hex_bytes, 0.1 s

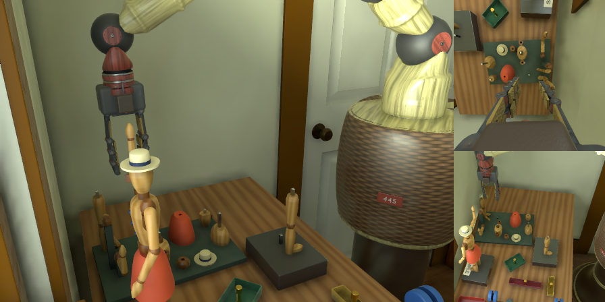R -224 324 778, 2 100 0, -90 1 -44, 46. Base. Camera 577, 0 36 93, 100 1 0

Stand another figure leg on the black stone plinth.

7788D68587F87F67FFA6B800800800
